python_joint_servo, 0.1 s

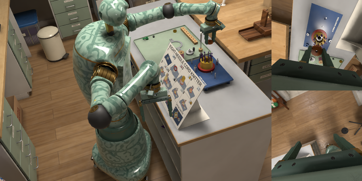R joints 156 77 -125 137 -146 147 -113, 344 -399 283, 10 -41 -91, -96 -26 1, 110. L joints 100 31 -74 68 133 -134 23, 604 242 234, -1 1 -100, -88 -47 0, 34. Torso joints 282. Base. Camera 482 -1248 1241, -18 71 -68, 98 13 -12
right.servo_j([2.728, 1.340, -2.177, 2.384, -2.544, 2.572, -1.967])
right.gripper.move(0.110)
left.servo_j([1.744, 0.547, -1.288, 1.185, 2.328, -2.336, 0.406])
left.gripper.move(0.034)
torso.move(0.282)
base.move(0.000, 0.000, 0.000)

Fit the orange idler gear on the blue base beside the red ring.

right.servo_j([2.728, 1.340, -2.176, 2.384, -2.543, 2.572, -1.967])
left.servo_j([1.672, 0.436, -1.276, 1.134, 2.196, -2.234, 0.392])
left.gripper.move(0.026)
